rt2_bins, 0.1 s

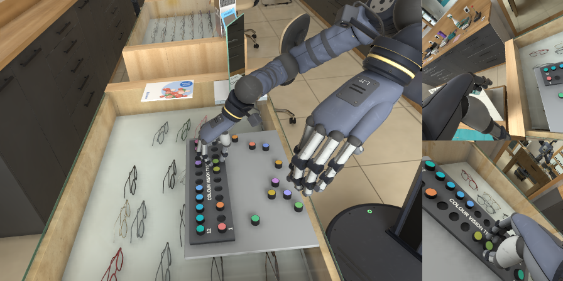R 604 -275 841, 2 0 -100, 97 -24 2, 20, tips 15 29 125, 24 64 126, 6 64 126, -9 41 61, -21 40 55. L 601 112 1116, 0 0 -100, -100 0 0, 96, tips 15 12 123, 21 -106 124, 4 -106 125, -13 -107 122, -28 -104 102. Base. Camera 886 356 1435, -32 -73 -61, -88 46 -9

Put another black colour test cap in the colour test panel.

0 126 129 131 128 128 128 180 128 128 128 128 128 128 128 128 128 128 128 130 128 128 129 128 128 128 128 128 128 0 128 128 128 128 128 128 128 128 128 128 128 128 128 128 128 128 128 128
